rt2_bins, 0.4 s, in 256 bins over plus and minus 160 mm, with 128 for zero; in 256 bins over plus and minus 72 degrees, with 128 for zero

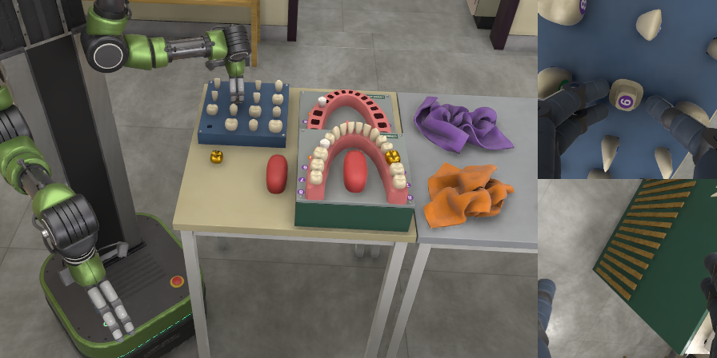R 618 -221 162, 53 0 -85, 85 0 53, 126, tips 0 -75 146, 12 74 147, -12 74 147. L 80 457 52, 0 0 -100, -86 51 0, 32, tips 0 25 145, 12 -24 146, -12 -24 146. Base. Camera 1276 -369 1153, -55 44 -71, 62 79 1

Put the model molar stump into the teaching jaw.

0 128 128 128 128 128 128 0 128 128 128 128 128 128 128 128 128 127 128 126 128 128 128 206 128 125 128 128 130 128 128 131 128 128 128 128
